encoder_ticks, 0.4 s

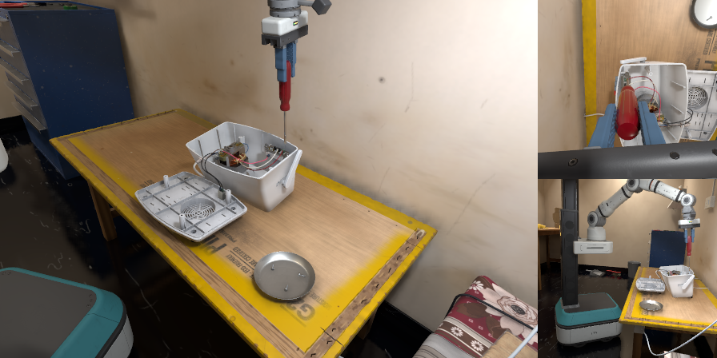R joints 56 50 63 4 60 -127, 468 -584 357, 12 -7 -99, -92 36 -14, 25. Torso joints 368. Base. Camera -262 -711 528, 83 18 -52, 23 -97 4
2688,2615,2767,2096,2732,604,25,368,0,0,2048

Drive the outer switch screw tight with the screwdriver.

2689,2614,2768,2100,2728,202,0,368,0,0,2048
